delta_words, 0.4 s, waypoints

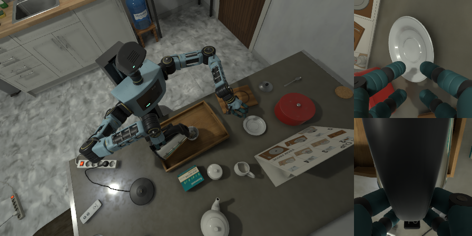R -199 800 240, -9 99 -5, 51 0 -86, 0, tips 19 -8 129, 19 3 129, -19 17 129, -19 -21 130. L 303 938 444, 62 70 -36, -60 72 35, 15, tips 19 15 131, 19 -16 131, -19 -15 131, -19 16 131. Base. Camera 1781, -11 90 42, 99 13 0

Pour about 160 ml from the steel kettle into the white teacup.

R right 4 up 9 away 2 tipnear 1 tipleft 1 open 1t500520489i501469477m500459470r500543470 L right 0 open 1t500500500m500499501
